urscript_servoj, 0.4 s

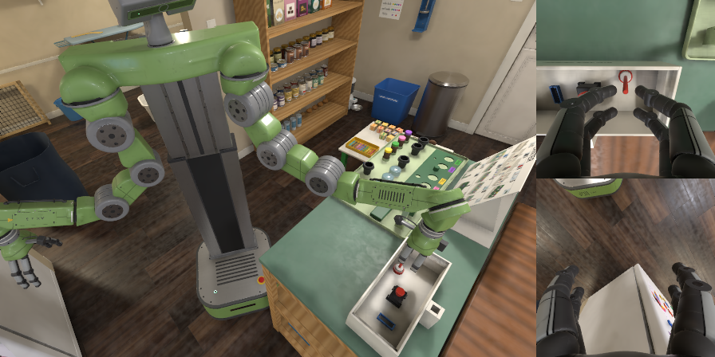R joints 75 -11 58 71 105 165 36, 189 -583 106, 0 0 -100, 100 -10 0, 126, tips 18 -74 147, 18 74 147, -18 74 147, -18 -74 147. L joints 44 32 32 41 131 133 27, 484 588 108, 0 0 -100, -50 87 0, 25, tips 19 20 147, 18 -20 146, -18 -20 146, -18 20 146. Torso joints 673. Base. Camera 787 127 853, -72 11 -69, 22 97 -8
servoj([1.3020, -0.1942, 1.0118, 1.2441, 1.8411, 2.8713, 0.6363]) # right
rq_move(0) # right
set_thumb([0.018, -0.074, 0.147]) # right
set_index([0.018, 0.074, 0.147]) # right
set_middle([-0.018, 0.074, 0.147]) # right
set_ring([-0.018, -0.074, 0.147]) # right
servoj([0.7699, 0.5643, 0.5554, 0.7136, 2.2911, 2.3168, 0.4718]) # left
rq_move(205) # left
set_thumb([0.019, 0.020, 0.147]) # left
set_index([0.018, -0.020, 0.146]) # left
set_middle([-0.018, -0.020, 0.146]) # left
set_ring([-0.018, 0.020, 0.146]) # left
set_torso([0.673])
set_base([0.000, 0.000, 0.0000])

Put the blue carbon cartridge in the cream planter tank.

servoj([1.3027, -0.1950, 1.0129, 1.2440, 1.8411, 2.8715, 0.6354]) # right
servoj([0.8226, 0.3941, 0.8458, 0.6989, 2.1467, 2.5146, 0.0915]) # left
rq_move(203) # left
set_thumb([0.019, 0.021, 0.146]) # left
set_index([0.018, -0.021, 0.146]) # left
set_middle([-0.018, -0.021, 0.146]) # left
set_ring([-0.018, 0.021, 0.146]) # left
